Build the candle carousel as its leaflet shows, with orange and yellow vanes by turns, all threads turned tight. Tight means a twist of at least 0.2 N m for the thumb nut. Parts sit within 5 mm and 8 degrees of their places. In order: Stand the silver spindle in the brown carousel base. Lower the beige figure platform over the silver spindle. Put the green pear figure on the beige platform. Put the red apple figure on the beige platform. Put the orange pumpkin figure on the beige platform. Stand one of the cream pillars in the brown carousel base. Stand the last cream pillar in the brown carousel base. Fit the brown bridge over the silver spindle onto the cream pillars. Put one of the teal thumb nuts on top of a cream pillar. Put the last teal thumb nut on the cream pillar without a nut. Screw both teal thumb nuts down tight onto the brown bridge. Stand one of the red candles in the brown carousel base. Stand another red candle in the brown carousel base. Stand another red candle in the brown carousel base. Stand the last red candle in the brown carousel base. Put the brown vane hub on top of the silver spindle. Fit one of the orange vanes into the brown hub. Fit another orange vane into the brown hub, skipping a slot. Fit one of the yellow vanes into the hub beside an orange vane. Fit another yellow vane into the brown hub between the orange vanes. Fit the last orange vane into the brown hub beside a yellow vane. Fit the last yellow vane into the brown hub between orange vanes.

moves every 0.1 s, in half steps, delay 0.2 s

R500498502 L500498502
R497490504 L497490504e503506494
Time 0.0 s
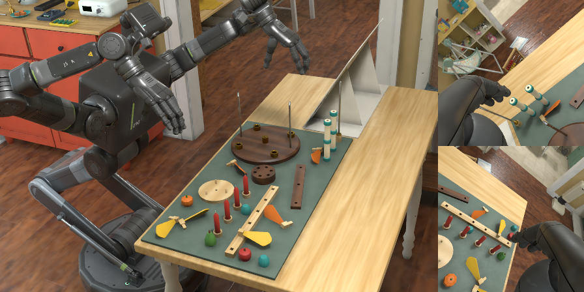C531 R451671561500600500586500449096t515488623i521606624m504606625r487607622l472604602e354644564 L535670631500600500414500551096t515512623i521394624m504394625r487393622l472396602e512659714

R495476505498500498500e494474509 L495474505498500498500e505504487
R493458507e489452516 L493456507e501494484
R493446507e490438519 L491444506e496482479
R495440505e497434518 L495440503e491478474
R500448502e500438512 L502450500e490476480
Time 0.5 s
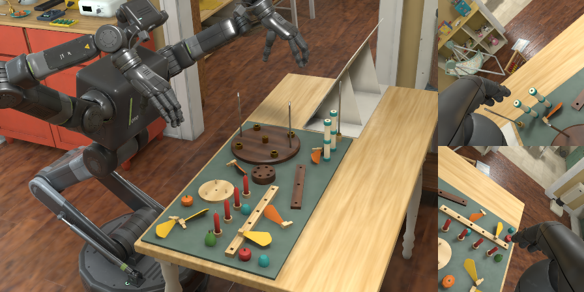C531 R450663562501600500586499449096t515488623i521606624m504606625r487607622l472604602e352636567 L534662632501600499414501551096t515512623i521394624m504394625r487393622l472396602e512657711

R502456500e498442510 L502458500e490474486
R502460500e498444510 L502462500e490474488
R500458500e498446510 L502460502e488474488
R500460500e500448508 L500462502e488476488
R502462500500500500500e503450507 L500464500e488478486
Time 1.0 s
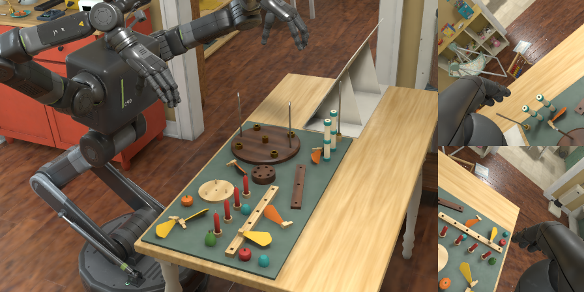C531 R450651562501600500586499449096t515488623i521606624m504606625r487607622l472604602e351620570 L534650632501600500414501551096t515512623i521394624m504394625r487393622l472396602e509650706

R504470501e504454503 L504472501e491484484
R504482501e502462500 L504486501502500502500e493496484
R504494501500500500500e502480498 L504498501e497508485
Re502496498 Le500510490
hold
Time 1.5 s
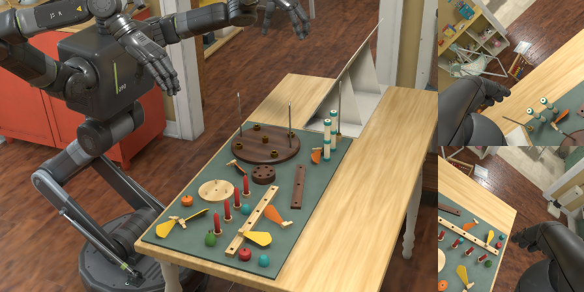C531 R451645561500600500586500449096t515488623i521606624m504606625r487607622l472604602e351610571 L535644631500600500414500551096t515512623i521394624m504394625r487393622l472396602e507647703

R497494504500500500500
hold
B502498501
B509491505
L500498500 B520480510
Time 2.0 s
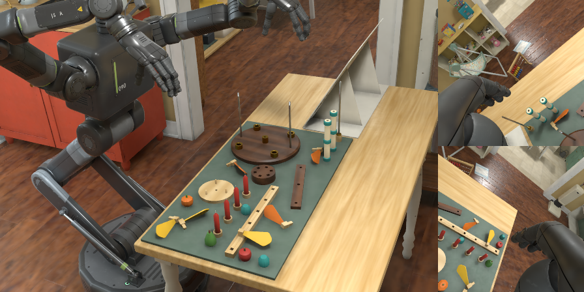C531 R451645561500600500586500449096t515488623i521606624m504606625r487607622l472604602e352610570 L535644631500600500414500551096t515512623i521394624m504394625r487393622l472396602e507648702

B531470515
B537465518
B537464519
B532469516
B522479511
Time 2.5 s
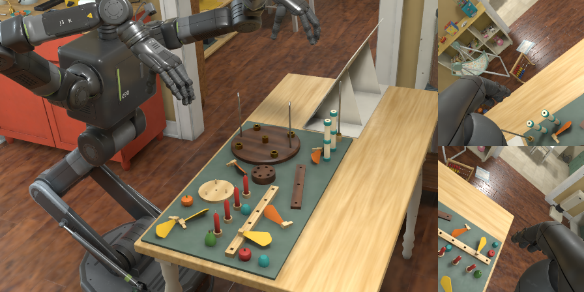C531 R464646542500600501588500453096t515488623i521606624m504606625r487607622l472604602e364610547 L544645617500600501411499546096t515512623i521394624m504394625r487393622l472396602e512648687

B510490505
hold
hold
hold
hold
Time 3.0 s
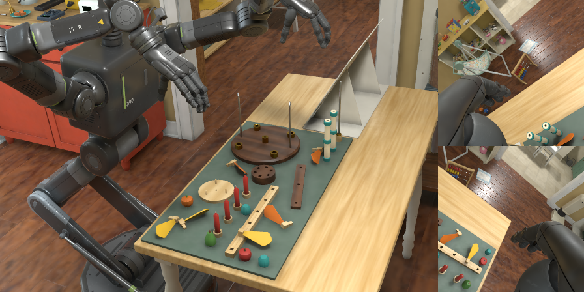C531 R467644539500600500589500455096t515488623i521606624m504606625r487607622l472604602e368609540 L546644615500600500410500544096t515512623i521394624m504394625r487393622l472396602e514648683

hold
hold
hold
hold
hold
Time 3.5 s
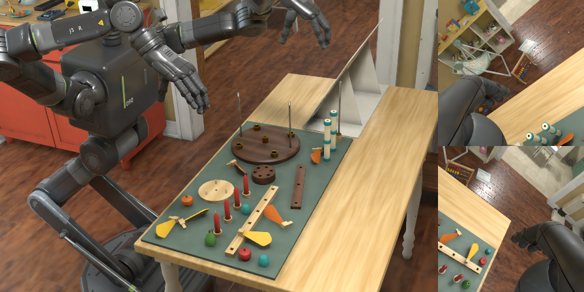C531 R468645537500600500589500455096t515488623i521606624m504606625r487607622l472604602e368610539 L547644613500600501411499545096t515512623i521394624m504394625r487393622l472396602e513648682

hold
R498498500
R495498495
R488498488500502498500
R481498480499504494500e476508499
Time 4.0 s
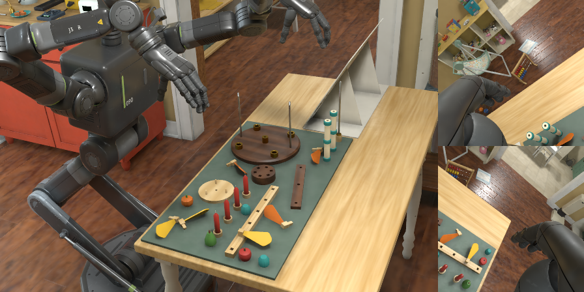C531 R468645537500600500589500455096t515488623i521606624m504606625r487607622l472604602e368610539 L547644613500600500410500545096t515512623i521394624m504394625r487393622l472396602e513648682

R474498475499504494500e467510502
R469500470500504492500e464516499
R464504463501506492500e458522496
R463508460502506490500e454528495
R461514460502504488500e450534495
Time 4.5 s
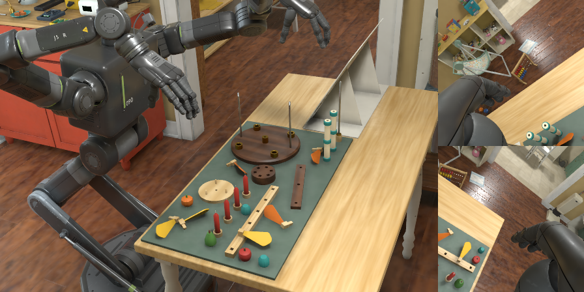C531 R461646529506600501587495452096t515488623i521606624m504606625r487607622l472604602e359614538 L547644613500600500411500545096t515512623i521394624m504394625r487393622l472396602e513648682

R460520462502502488500e449542492
R460524466504500489500e451548491
R465530471505498487500e453556489
R472536476505496485500e458560488
R480544486507494485500e464566485
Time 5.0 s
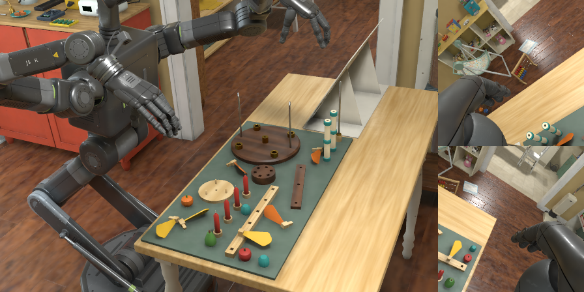C531 R452652518518598504586486450096t515488623i521606624m504606625r487607622l472604602e346626536 L546644613500600500411500545096t515512623i521394624m504394625r487393622l472396602e513648682

R492546499507492485500e473568483
R502548509505486485500e483572481
R514546521505482485500e490574478
R524546533505480485500e505572474
R534540547503476484500e511568474
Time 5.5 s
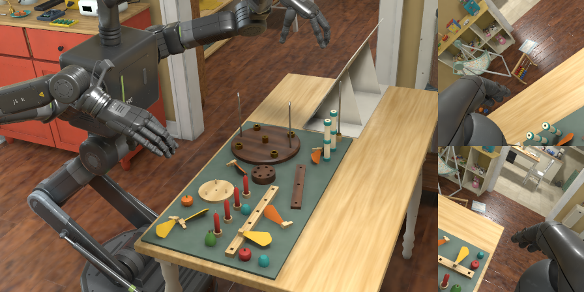C531 R451665518532594513588476458096t515488623i521606624m504606625r487607622l472604602e339645531 L547644613500600500410500545096t515512623i521394624m504394625r487393622l472396602e514648682

R540534556503474484500e521560474
R544528567501472484500e530556473
R547524574499470485500e536548472
R547516582497468485500e544538472
R543512585494468487500
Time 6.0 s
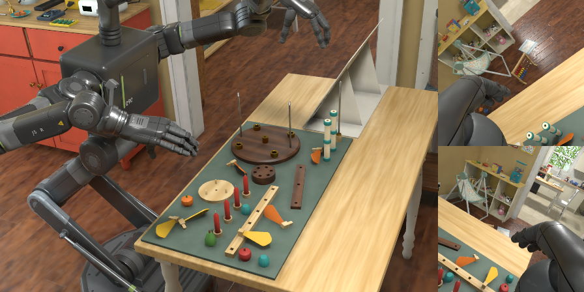C531 R462674534540588524591464480096t515488623i521606624m504606625r487607622l472604602e346661524 L547644613500600500410500545096t515512623i521394624m504394625r487393622l472396602e514648682

R537506586492470486500
R532504588492470486500e549518479
R525504582490472488500e546508482
R520502577490474490500e541492485 Le502500500
R515502572489476492500e539488487
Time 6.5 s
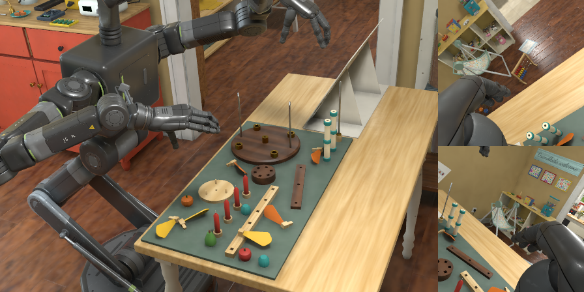C531 R472677556543585529588453509096t515488623i521606624m504606625r487607622l472604602e358667518 L546644613500600500411500545096t515512623i521394624m504394625r487393622l472396602e513647682

R513500570489476492500e541488489
R507500558491480494500e534486492
R504502545493486495500e523490494
R501500537495488495500e519492495
R501500529496490497500
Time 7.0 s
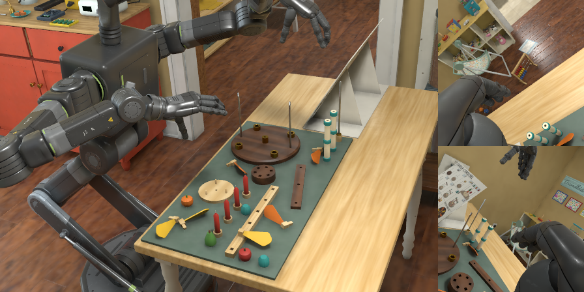C531 R475678571542586530582450528096t515488623i521606624m504606625r487607622l472604602e366665516 L547644613500600500410500545096t515512623i521394624m504394625r487393622l472396602e513647682

R500500520496494499500
hold
hold
hold
hold
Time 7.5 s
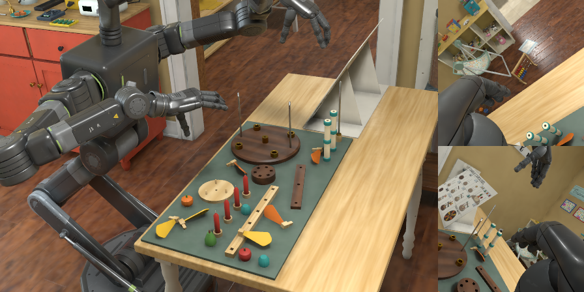C531 R476678576542586530579449534096t515488623i521606624m504606625r487607622l472604602e370663515 L546644613500600500411500545096t515512623i521394624m504394625r487393622l472396602e513648682

hold
R499496504
hold
hold
R497496504
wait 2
Li499500500m500505500r500501500
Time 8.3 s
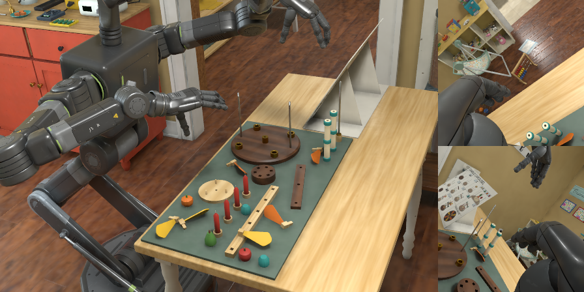C531 R476678576542586530579449534096t515488623i521606624m504606625r487607622l472604602e370663515 L547644613500600500410500545096t515512623i521394624m504394625r487393622l472396602e513648682

Li497500500m500529496r500518501l500505503
Li496500500m501553477r500547490l503533506
Li496500500m502551460r502562461l507560489
Li497500500m502529456r503542450l507556459
Lr501516459l502527455
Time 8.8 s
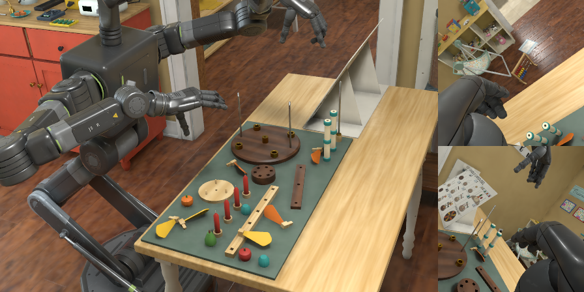C531 R475678576542586530579449534096t515488623i521606624m504606625r487607622l472604602e370663515 L547644613500600500410500545076t515512623i517395624m505447602r488444608l476433607e513648682

Lm500501490r501502482
Lm500501497l500499493
Lt500498501i500502501r500500498l501500496
L503504507500502498500t500493501i500507501
L506514513501504494500t500488501i500512501e506508523
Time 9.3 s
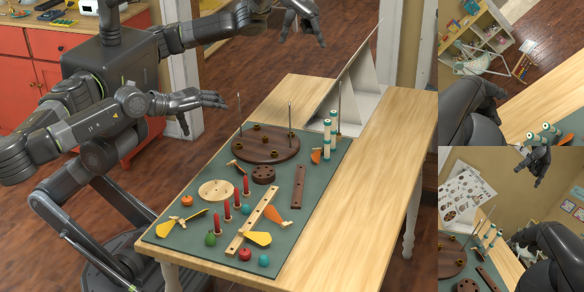C531 R475678576542586530579449534096t515488623i521606624m504606625r487607622l472604602e370663515 L547644613500600500410500545071t515512623i515396624m506456575r490460567l478461562e513648682

L510524520504506489500t500486501i500513497e507510538
L516530525507510485500i500511491e508520544
L517536528508514477500i500512484e509530547
L519546528511516474500t500499497i501511486e509538549
L517544528514518470500t500495493i501510492
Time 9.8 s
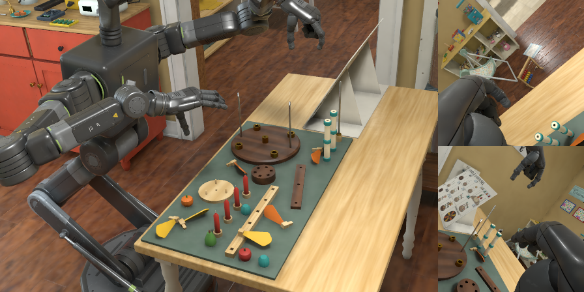C531 R475678576542586530579449534096t515488623i521606624m504606625r487607622l472604602e370663515 L550650617510599504414506550045t515496625i516416619m506457574r490460566l479461560e515650689

R500498502 L515544527516520468500t500490485i501510498
L516544525519520467500t500490484i501511499
L516542521520520467500t501491489i501505500
L517542519520518467500t501491495i500504500
L515544519522518468500t501490499i500502500e497538538
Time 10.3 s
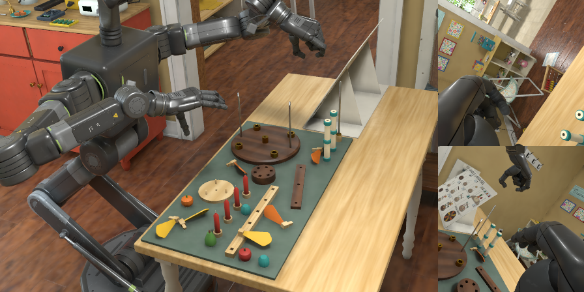C531 R476678576542586530579449534096t515488623i521606624m504606625r487607622l472604602e370664515 L556662624539591514428521566024t516484609i517433608m506457574r490460566l479461560e516660702

L515542519524518468500t500494499i500502499
L515542519524516468500t501494498i502509496m500500498r500500498l500500498
L515544517526516468500t501500500i500501500m500499500r500500499l501500500
L515546517528516469500t501498500i500498501m500500501
L517546517528514469500t500498501r500500501l500500501
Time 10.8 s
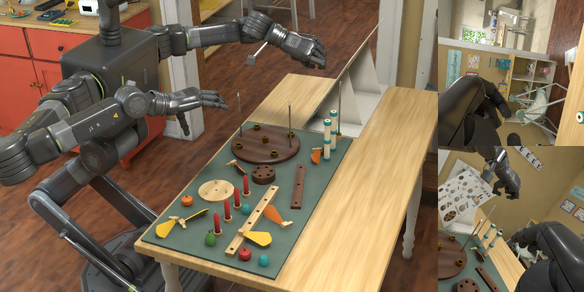C531 R476678576542586530579449534096t515488623i521606624m504606625r487607622l472604602e370664515 L562674629569568524449522583009t517473606i519440606m506457573r490460565l479461559e515669713

L517546516528512469500
L519548516528510471500
L520552514528508471500
L522554514528506473500e493518513
L522556514527506477500
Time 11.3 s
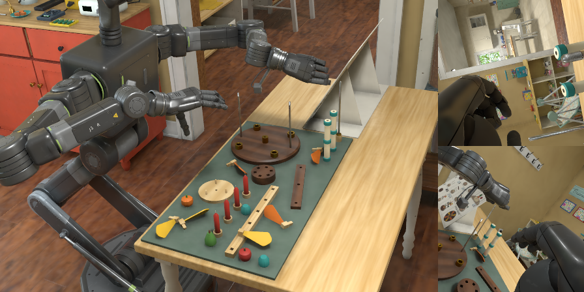C531 R476678576542586530579449534096t515488623i521606624m504606625r487607622l472604602e370663515 L568687633587538530463511592009t517471607i518436608m506457574r490460566l478461560e513676719

L520548514522504480500
L516544511517504485500
L513534507512502488500
L511522506507500493500
L504512503503500496500
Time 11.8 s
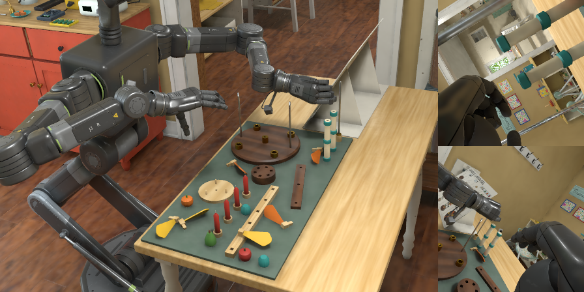C531 R476678576542586530579449534096t515488623i521606624m504606625r487607622l472604602e370663515 L574699636593517532467499594009t517470607i518436608m506457574r490460566l478461560e512681720

hold
hold
hold
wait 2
L500494502
hold
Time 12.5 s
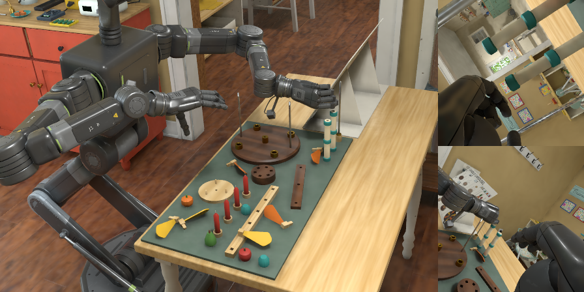C531 R476678576542586530579449534096t515488623i521606624m504606625r487607622l472604602e370663515 L574700636593515533467498594009t517470607i518436608m506457574r490460566l478461560e511682720

hold
hold
L511502508
L522506512t500497500i500502500
L528506515t500495500i500505500
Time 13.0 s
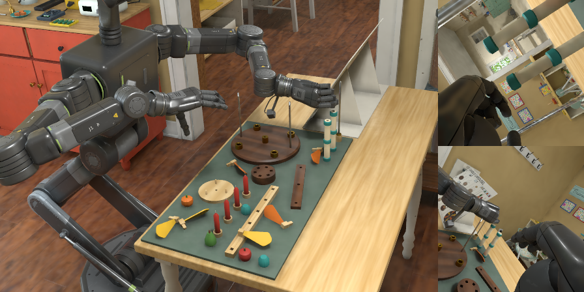C531 R476678576542586530579449534096t515488623i521606624m504606625r487607622l472604602e370663515 L574700636593515533467498595009t517470607i518436608m506457574r490460566l478461560e511681720

L526504513
L517502509t500497500i500505500
Li501505500
Lt500499500i501505500
Lt500498500i501505500
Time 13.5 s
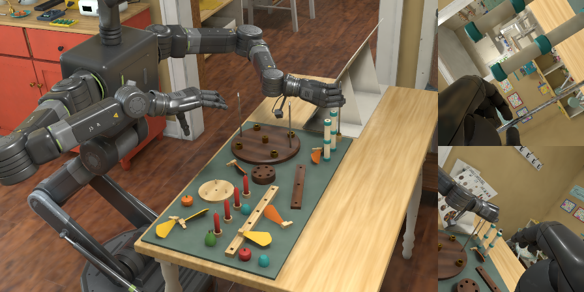C531 R476678576542586530579449534096t515488623i521606624m504606625r487607622l472604602e370663515 L581702639593515533467498594001t517465607i518441608m506457574r490460566l478461560e511682722

Lt500497500i500505500
Lt500497500
Lt500499498i500501498m500500499
Lt501497497i501503497m500500497r500499498l501500498
Lt501496497i501504497r500500497
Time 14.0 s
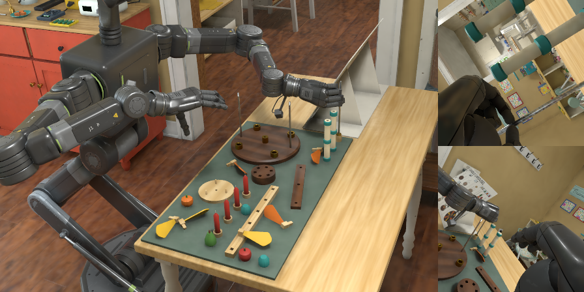C531 R476678576542586530579449534096t515488623i521606624m504606625r487607622l472604602e370663515 L580702639593515533467498594000t517464607i519447608m506457574r490460566l478461560e511682722

Lm500500497r500500497l501499497
Lt500495498i500505498m500500497r500500497
Lm500500497r500500497l501500498
Li501505498m500500497r500500497l500500498
L500494500m500500497r500500497l500500498
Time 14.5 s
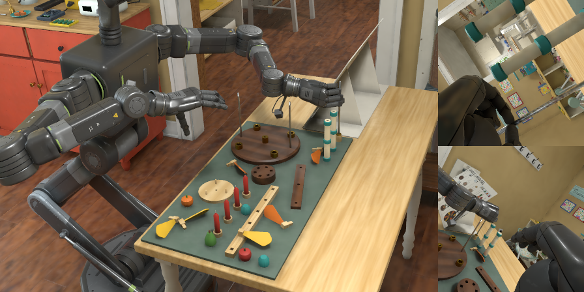C531 R476678576542586530579449534096t515488623i521606624m504606625r487607622l472604602e370663515 L580702639593515533467498594000t517463606i519448607m507457569r490460562l479460556e511682722

L500484500
L500472502i501505497m500500497r500499497l500499498
L497464504e503478505
L498462502
L498466502m500499498r500499499l500499498
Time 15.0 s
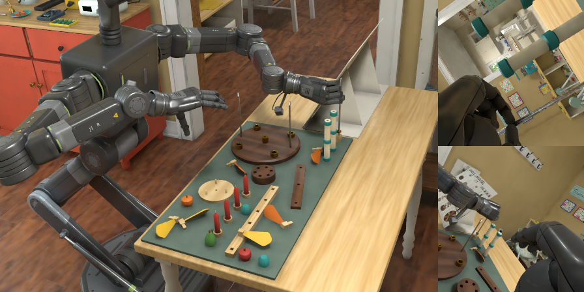C531 R476678576542586530579449534096t515488623i521606624m504606625r487607622l472604602e370663515 L581698639593515533467498594000t517463606i519448608m507457565r490459558l478459553e511681722

L500470502
L500482502
L498492502r500499499
hold
hold
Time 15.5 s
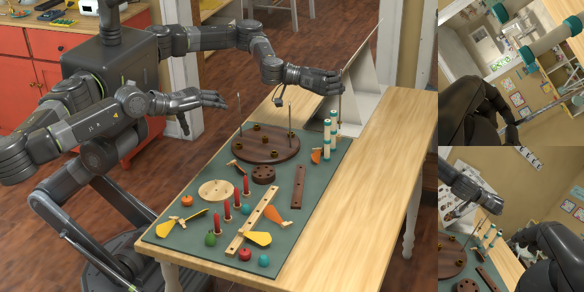C531 R476678576542586530579449534096t515488623i521606624m504606625r487607622l472604602e370663515 L581692639593515533467498594000t517463606i519448608m507456563r490458557l478458551e512677722

L484494501500498502500
L465492500499494504500
L447488498497488506500
L433484498495482507500
L425484496495476507500
